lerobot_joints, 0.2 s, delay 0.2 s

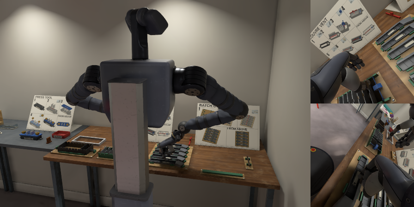R joints 50 42 -103 109 56 -31 -16, 310 -53 42, 0 0 -100, 1 100 0, 0, tips 21 44 80, 17 48 124, 6 44 74, -10 40 67, -22 39 60. L joints 52 51 -101 130 7 -77 94, 380 149 124, 1 0 -100, -100 4 -1, 44, tips 15 -18 124, 21 -76 125, 4 -76 125, -13 -77 122, -28 -79 109. Torso joints 841. Base. Camera -929 -317 705, 94 24 -25, 25 -97 -2
{"right_j1.pos": 50.0, "right_j2.pos": 41.9, "right_j3.pos": -102.6, "right_j4.pos": 109.4, "right_j5.pos": 56.0, "right_j6.pos": -30.6, "right_j7.pos": -16.1, "right_grip.pos": 0, "right_thumb_x.pos": 20.8, "right_thumb_y.pos": 44.1, "right_thumb_z.pos": 80.2, "right_index_x.pos": 17.3, "right_index_y.pos": 47.6, "right_index_z.pos": 124.2, "right_middle_x.pos": 6.4, "right_middle_y.pos": 43.9, "right_middle_z.pos": 74.1, "right_ring_x.pos": -10.2, "right_ring_y.pos": 40.4, "right_ring_z.pos": 66.6, "right_little_x.pos": -21.9, "right_little_y.pos": 38.8, "right_little_z.pos": 59.6, "left_j1.pos": 52.2, "left_j2.pos": 50.5, "left_j3.pos": -100.6, "left_j4.pos": 129.8, "left_j5.pos": 6.6, "left_j6.pos": -76.6, "left_j7.pos": 93.6, "left_grip.pos": 46, "left_thumb_x.pos": 15.3, "left_thumb_y.pos": -17.5, "left_thumb_z.pos": 124.2, "left_index_x.pos": 21.3, "left_index_y.pos": -76.3, "left_index_z.pos": 125.3, "left_middle_x.pos": 3.7, "left_middle_y.pos": -76.4, "left_middle_z.pos": 125.5, "left_ring_x.pos": -12.8, "left_ring_y.pos": -76.7, "left_ring_z.pos": 121.8, "left_little_x.pos": -27.9, "left_little_y.pos": -79.3, "left_little_z.pos": 109.3, "t1.pos": 841.0, "forward.pos": 0.0, "left.pos": 0.0, "turn_left.pos": 0.0}

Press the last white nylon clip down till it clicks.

{"right_j1.pos": 48.5, "right_j2.pos": 40.3, "right_j3.pos": -103.5, "right_j4.pos": 105.5, "right_j5.pos": 56.5, "right_j6.pos": -28.0, "right_j7.pos": -18.1, "right_grip.pos": 0, "right_thumb_x.pos": 21.6, "right_thumb_y.pos": 44.6, "right_thumb_z.pos": 80.5, "right_index_x.pos": 17.3, "right_index_y.pos": 47.5, "right_index_z.pos": 125.1, "right_middle_x.pos": 6.4, "right_middle_y.pos": 43.9, "right_middle_z.pos": 74.0, "right_ring_x.pos": -10.2, "right_ring_y.pos": 40.4, "right_ring_z.pos": 66.5, "right_little_x.pos": -21.9, "right_little_y.pos": 38.8, "right_little_z.pos": 60.0, "left_j1.pos": 52.2, "left_j2.pos": 50.4, "left_j3.pos": -100.6, "left_j4.pos": 129.6, "left_j5.pos": 6.8, "left_j6.pos": -76.7, "left_j7.pos": 93.6, "left_grip.pos": 46, "left_thumb_x.pos": 15.4, "left_thumb_y.pos": -17.6, "left_thumb_z.pos": 124.2, "left_index_x.pos": 21.2, "left_index_y.pos": -76.4, "left_index_z.pos": 125.3, "left_middle_x.pos": 3.7, "left_middle_y.pos": -76.3, "left_middle_z.pos": 125.5, "left_ring_x.pos": -12.7, "left_ring_y.pos": -77.3, "left_ring_z.pos": 121.7, "left_little_x.pos": -27.9, "left_little_y.pos": -79.4, "left_little_z.pos": 109.3, "t1.pos": 840.9, "forward.pos": 0.0, "left.pos": 0.0, "turn_left.pos": 0.0}
